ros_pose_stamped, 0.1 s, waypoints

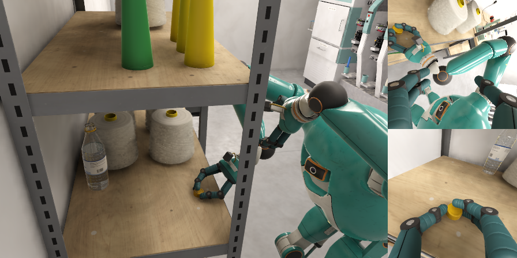R 565 62 17, 88 21 -43, 33 -92 22, 16, tips 0 -17 144, 12 8 143, -12 24 147. L 384 72 232, 8 -76 -65, -35 -63 69, 83, tips 0 51 145, 12 -50 147, -12 -50 147. Camera 745 740 615, -19 -85 -48, -98 20 3
right_pose: {position: {x: 0.5650, y: 0.0617, z: 0.0167}, orientation: {x: 0.821, y: 0.201, z: 0.534, w: 0.002}}
right_gripper: {position: 0.0156}
right_thumb: {thumb_x: 0.0000, thumb_y: -0.0170, thumb_z: 0.1441}
right_index: {index_x: 0.0115, index_y: 0.0078, index_z: 0.1426}
right_middle: {middle_x: -0.0115, middle_y: 0.0237, middle_z: 0.1468}
left_pose: {position: {x: 0.3840, y: 0.0725, z: 0.2320}, orientation: {x: 0.896, y: -0.147, z: 0.113, w: 0.404}}
left_gripper: {position: 0.0833}
left_thumb: {thumb_x: 0.0000, thumb_y: 0.0507, thumb_z: 0.1454}
left_index: {index_x: 0.0115, index_y: -0.0497, index_z: 0.1469}
left_middle: {middle_x: -0.0115, middle_y: -0.0497, middle_z: 0.1469}

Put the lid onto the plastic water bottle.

right_pose: {position: {x: 0.5650, y: 0.0620, z: 0.0228}, orientation: {x: 0.822, y: 0.197, z: 0.534, w: 0.006}}
right_gripper: {position: 0.0009}
right_thumb: {thumb_x: 0.0000, thumb_y: -0.0047, thumb_z: 0.1393}
right_index: {index_x: 0.0115, index_y: 0.0077, index_z: 0.1423}
right_middle: {middle_x: -0.0115, middle_y: 0.0054, middle_z: 0.1411}
left_pose: {position: {x: 0.3835, y: 0.0727, z: 0.2323}, orientation: {x: 0.897, y: -0.148, z: 0.113, w: 0.402}}
left_gripper: {position: 0.0839}
left_thumb: {thumb_x: 0.0000, thumb_y: 0.0510, thumb_z: 0.1454}
left_index: {index_x: 0.0115, index_y: -0.0501, index_z: 0.1469}
left_middle: {middle_x: -0.0115, middle_y: -0.0501, middle_z: 0.1469}
